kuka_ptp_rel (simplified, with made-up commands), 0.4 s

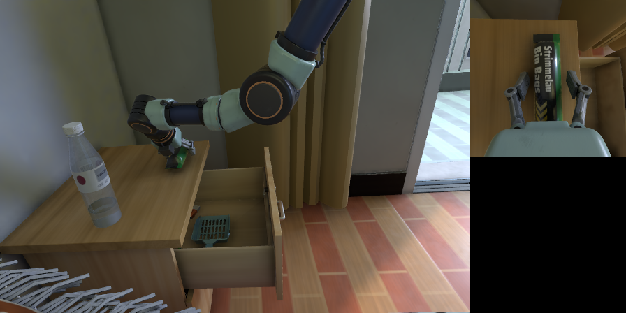R joints 49 23 64 -40 -79 -106, 217 -479 242, -38 -52 -76, -86 50 9, 68. Torso joints 17. Base. Camera 398 298 616, -38 -80 -46, -88 47 -9

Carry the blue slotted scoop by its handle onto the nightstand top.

PTP_REL {A1 -1.67, A2 -4.50, A3 17.39, A4 2.46, A5 -10.85, A6 -6.56}
GRIP(47.1)
